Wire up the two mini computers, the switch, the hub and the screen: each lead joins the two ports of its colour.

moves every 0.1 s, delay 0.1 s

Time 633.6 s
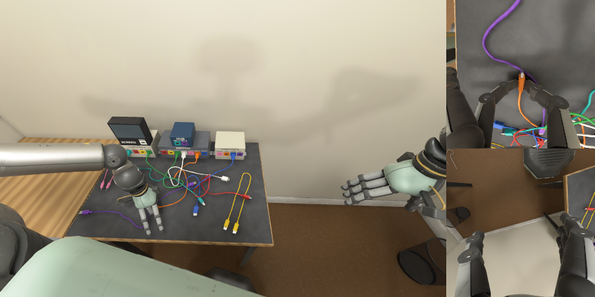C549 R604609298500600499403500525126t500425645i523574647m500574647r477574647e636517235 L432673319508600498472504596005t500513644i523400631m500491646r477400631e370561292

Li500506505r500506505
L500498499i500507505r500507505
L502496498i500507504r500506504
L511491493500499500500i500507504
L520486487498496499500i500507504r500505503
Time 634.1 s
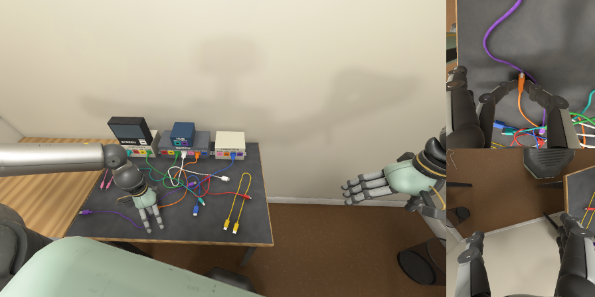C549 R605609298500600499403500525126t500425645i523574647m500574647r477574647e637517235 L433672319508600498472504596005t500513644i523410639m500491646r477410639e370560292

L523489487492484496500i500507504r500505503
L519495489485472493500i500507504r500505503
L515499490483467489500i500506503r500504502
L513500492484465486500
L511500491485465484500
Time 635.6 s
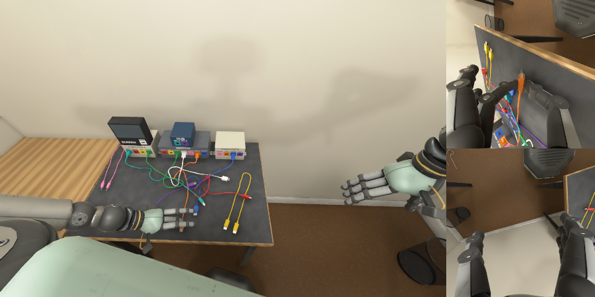C549 R605609299500600499403500525126t500425645i523574647m500574647r477574647e636517235 L461670302574566513434575495004t500513644i523423645m500491646r477422645e363562274

L499501498
hold
hold
L501499499t500490496m500516492
L502498500t500497499m500506498
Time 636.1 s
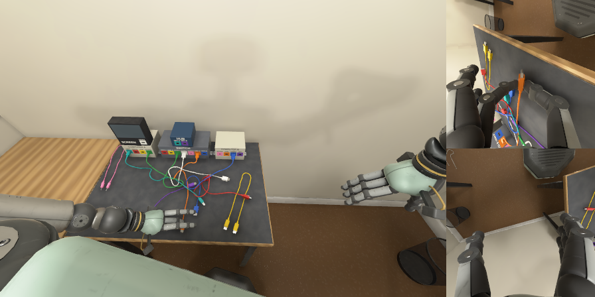C549 R605609298500600499403500525126t500425645i523574647m500574647r477574647e637517235 L461670302574566513434575495004t500513644i523423645m500491646r477422645e363563275

L502497500t500501500m500499500
L502497499
L502497499t500501500
L501497499t500501500m500500499
L496496499t500503500m500498500
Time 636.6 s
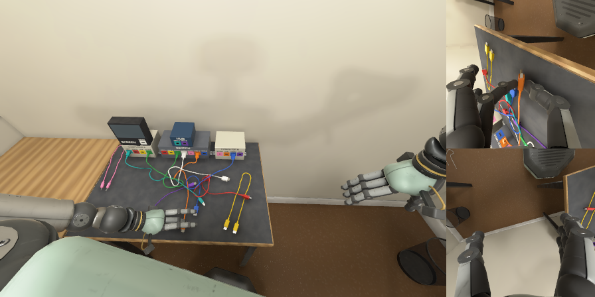C549 R605609298500600499403500525126t500425645i523574647m500574647r477574647e637517235 L462669302574566513434575495008t500514644i523423645m500488647r477422645e363563275

L493496499500500503500t500508500i500492496m500491500r500492496
L498496498500502515500t500509500i500486492m500491500r500486492
L505496497501505529500t500507500i500481488r500486492
L507496497502506534500t500503500i500485490r500487492
L507497497502506533500i500489492r500490493
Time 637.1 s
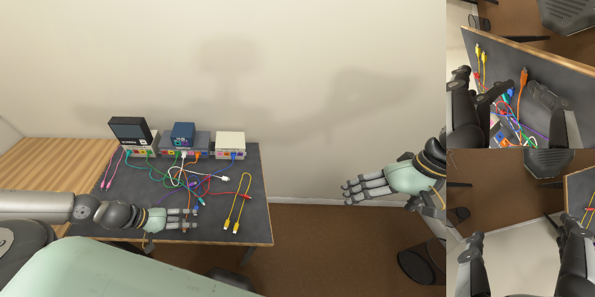C549 R605609299500600499403500525126t500425645i523574647m500574647r477574647e637517236 L462668301558581512419558498024t500522644i523410639m500480646r477411639e363562276

L505498498502505528500i500493494r500491494
L504498499502504524500r500493495
L503498498502503521500i500497498
L503498498502503520500
L502498500502502515500
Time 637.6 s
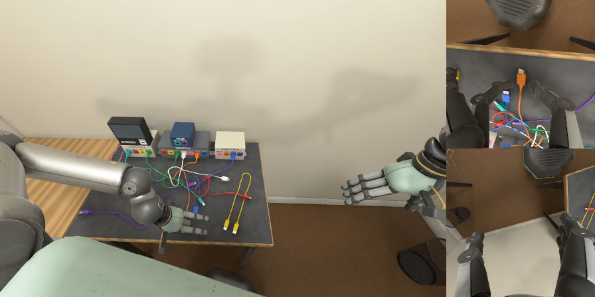C549 R604609298500600499403500525126t500425645i523574647m500574647r477574647e636517235 L463667300514598512401513508027t500523645i523398630m500479646r477398630e384570309

Lr500498498
Lr500498498
hold
hold
hold
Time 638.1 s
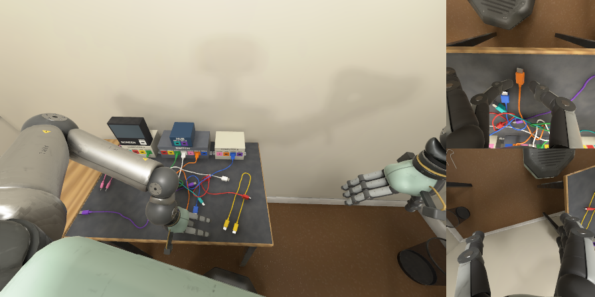C549 R604609298500600499403500525126t500425645i523574647m500574647r477574647e636517235 L463667300501599514400500510027t500523644i523397629m500479646r477399631e400571321

hold
L500501499
hold
hold
L499499499
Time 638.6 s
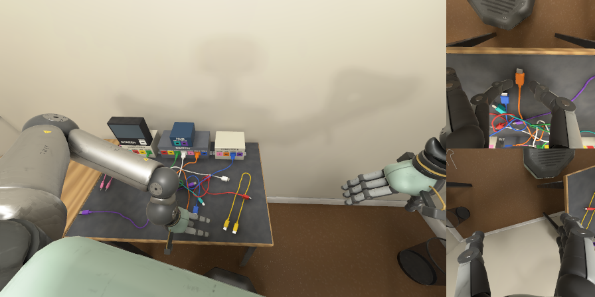C549 R604609298500600499403500525126t500425645i523574647m500574647r477574647e636517235 L463668300501599514400500510027t500523644i523398629m500479646r477399631e400572321

hold
L500496503500502500500t500498500m500502500r500498498
L501487510500505500500t500496500m500505500e497482502
L502481518500513500500e491476499
L503484524499527500500t500496500e482480491
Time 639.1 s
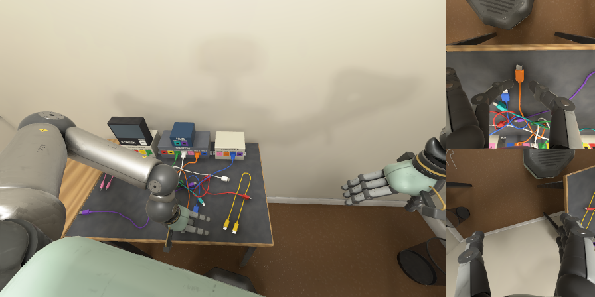C549 R604609298500600499403500525126t500425645i523574647m500574647r477574647e636517235 L463665302502599514401500513024t500522644i523398629m500481646r477400631e399568321

L502488527498538500500t500497499m500505498r500498498e478484486
L502490527499542500500t500499500m500501500
L502491524499543501500t500499500m500503499
L503492524499544501500t500493498i500502502m500511496r500500499
L503492523499544501500t500500501i500500499m500499501r500497497
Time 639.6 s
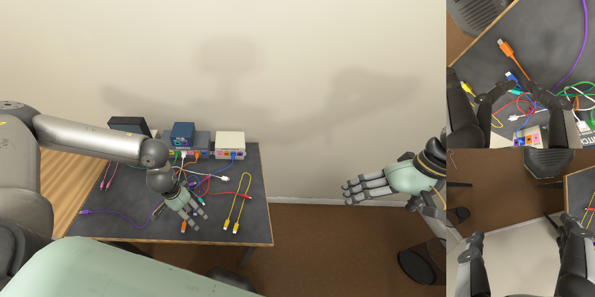C549 R605609298500600499403500525126t500425645i523574647m500574647r477574647e637517235 L465658316508599508431500572016t500518644i523398629m500485646r477401632e391560316

L502492522500544501500m500495502e503489503
L502492523500544501500t500502501m500493502r500493494
L503493524500544501500i500496496m500497501r500496496
L503497524501544501500i500496496r500496496
L502508522501543502500r500499499
